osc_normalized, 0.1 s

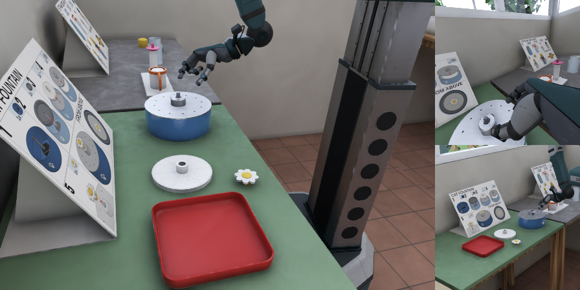R 479 32 135, 55 53 -64, 69 -72 0, 36, tips 15 12 125, 15 82 126, 6 44 75. Camera 520 976 465, -12 -86 -50, -99 11 4

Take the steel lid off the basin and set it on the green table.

[0.016, 0.019, -0.016, 0.001, 0.000, 0.015, 0.24, 0.000, 0.000, 0.000, 0.000, 0.000, 0.000, 0.000, 0.000, 0.000]
